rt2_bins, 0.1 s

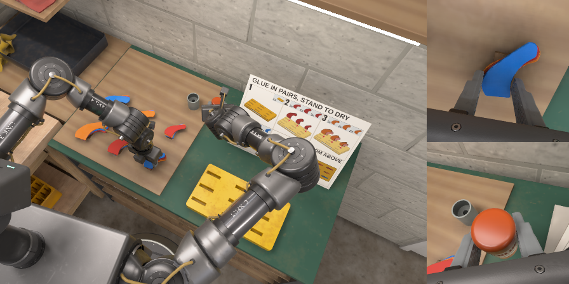R 680 -198 159, 72 25 -64, 33 -94 0, 39. L 441 -9 40, 0 0 -100, -19 -98 0, 38. Base. Camera 75 -356 1116, 43 12 -90, 29 -96 1

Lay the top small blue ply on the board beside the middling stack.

0 128 128 128 128 128 128 188 128 128 135 128 128 128 185 128 128 128
